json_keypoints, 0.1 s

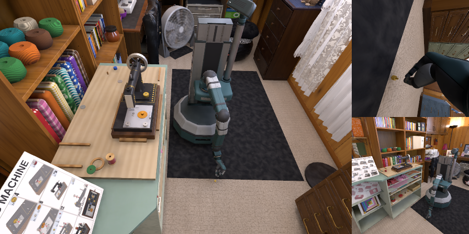R 598 104 67, 59 -39 -71, 56 83 1, 0, tips 15 39 124, 17 51 125, 7 43 69. Base. Camera 1306 -270 1606, -66 1 -75, -1 100 2
{"arm": {"points": [527.1, 150.2, 152.2, 592.1, 95.3, 67.0, 603.4, 111.9, 67.3], "thumb": [14.9, 39.5, 123.8], "index": [17.1, 51.2, 125.1], "middle": [6.6, 43.3, 68.8]}, "base": [0.0, 0.0, 0.000]}

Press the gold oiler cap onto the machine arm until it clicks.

{"arm": {"points": [529.7, 151.9, 135.8, 594.7, 96.7, 50.8, 606.0, 113.2, 51.0], "thumb": [14.9, 42.4, 122.9], "index": [17.2, 48.3, 124.3], "middle": [6.6, 43.3, 69.2]}, "base": [0.0, 0.0, -0.001]}
